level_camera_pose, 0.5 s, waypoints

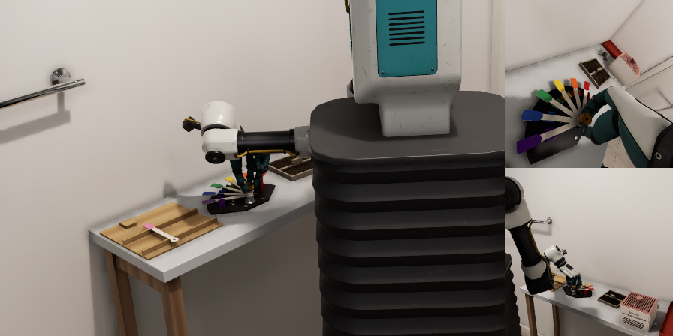R -80 790 1817, 0 100 0, 57 0 82, 17, tips 13 29 124, 24 62 126, 6 62 125, -10 43 56, -22 42 50. Base. Camera 840, -3 38 92, 100 9 0
R480698704500600500557500582017t500500500i500500500m500500500r500500500l500500500 B500500500

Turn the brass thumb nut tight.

R479698704500600500557500582034t500494500i500510500m500510500r500499504l500498503
